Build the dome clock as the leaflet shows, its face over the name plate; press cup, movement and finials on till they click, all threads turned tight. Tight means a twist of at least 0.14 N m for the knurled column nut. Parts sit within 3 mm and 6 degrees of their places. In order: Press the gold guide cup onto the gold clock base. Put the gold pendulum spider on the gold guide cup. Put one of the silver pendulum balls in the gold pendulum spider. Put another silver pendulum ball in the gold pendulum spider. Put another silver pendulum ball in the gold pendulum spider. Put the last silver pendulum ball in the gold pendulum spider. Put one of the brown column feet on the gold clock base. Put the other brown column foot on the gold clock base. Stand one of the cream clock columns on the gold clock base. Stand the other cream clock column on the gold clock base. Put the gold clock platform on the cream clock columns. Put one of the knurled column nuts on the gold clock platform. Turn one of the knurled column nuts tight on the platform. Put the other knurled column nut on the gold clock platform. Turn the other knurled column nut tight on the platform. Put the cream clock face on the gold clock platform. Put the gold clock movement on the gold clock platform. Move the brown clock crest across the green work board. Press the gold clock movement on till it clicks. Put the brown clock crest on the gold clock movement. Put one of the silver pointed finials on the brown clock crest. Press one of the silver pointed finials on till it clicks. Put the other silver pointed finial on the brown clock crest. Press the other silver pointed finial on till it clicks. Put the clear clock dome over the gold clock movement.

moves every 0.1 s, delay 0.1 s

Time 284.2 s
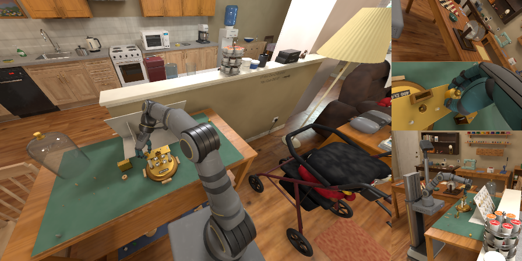C543 R443625343501600500447500415015t513526604i521552605m505554605e504565308

R501499501500540500500t502515495i498491497m500491496
R501499501500540500500t502513496i498492498m500492497
R501499501500541500500t502515495i498491497m499492497
R501499501500540500500t502516495
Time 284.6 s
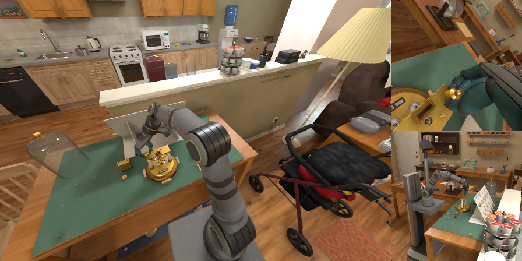C543 R443625343501600500418501443015t513526604i521552605m506553605e509559301

R501499501500541500500
R501499501500540501500t502514495
R501499501500540501500t501512496i498492497m500493497
R501499501500540500500t501511497i498493498m500494498
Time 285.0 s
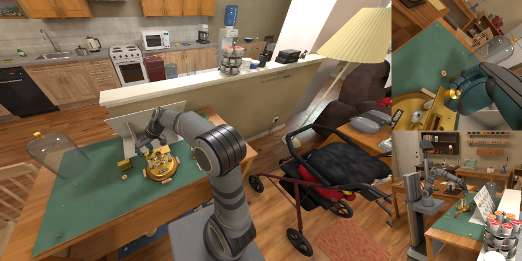C543 R443625343501600499401501483014t513526604i521552605m505553605e513554292

R501499501500538500500
R501499502501527500500t501511497
Rt501512496
hold
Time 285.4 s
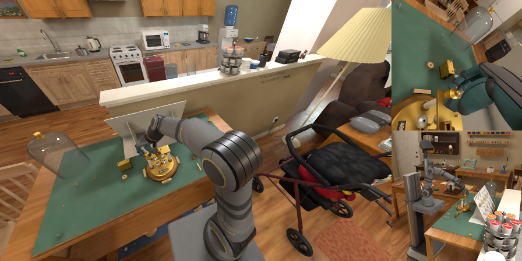C543 R443625343500600499403500523015t514526604i520553605m505553605e517551285

Rt501514496i498491497m500493497
Rt501515495i498490497m500492497
R501499501500500500500t501516494m500492496
R501499501500508500500
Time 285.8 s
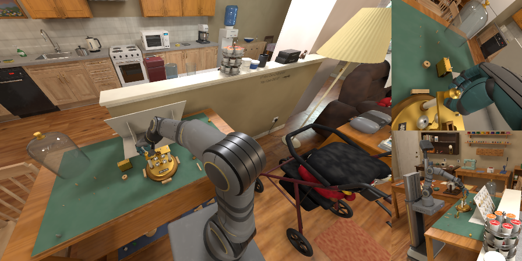C543 R443625343500600500404500528015t514526604i520553605m505553605e517551284

R501500501499520500500
R501500501499531500500
R501500501500538500500
R501500501500541500500
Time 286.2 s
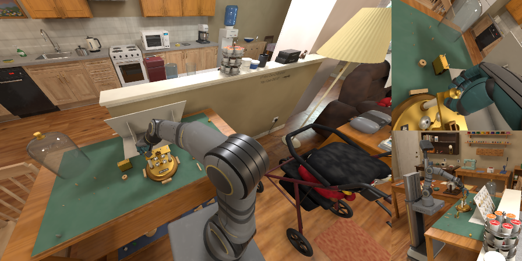C543 R443625343500600499410500543014t514526604i521552606m505553605e518551282

R501499501500542500500t500514496
R501499501500542500500t500515495i498489496
R501499502500542500500
R502499502501543500500t501516495
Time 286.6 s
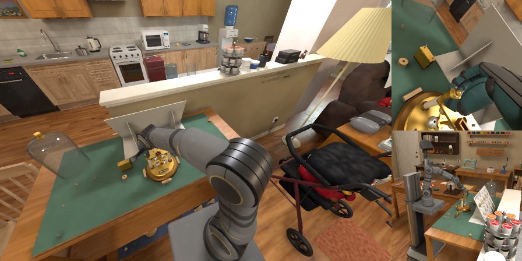C543 R443625343500600499436501577014t513526604i521552605m505553605e519550279

R502499502501543500500i497491497
R502499502501543500500
R502499502501543500500
R502499502501535500500
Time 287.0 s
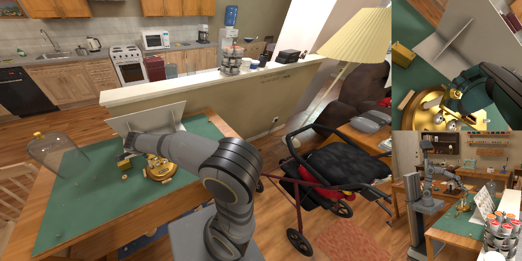C543 R443625343500600499476501597015t512525604i520552605m505553605e515551280

R503499502501523500500t504517494
R503499501
hold
hold
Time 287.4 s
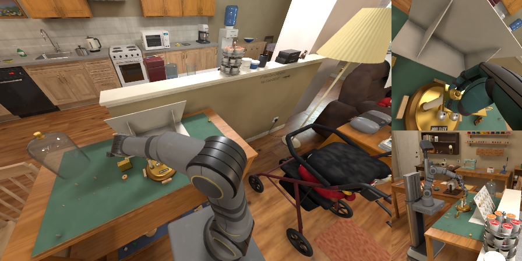C543 R443625343499600501506500600015t511525604i520551605m505553604e511552282

hold
R502500501499510500500
R502500501499520500500
R502500501499529500500
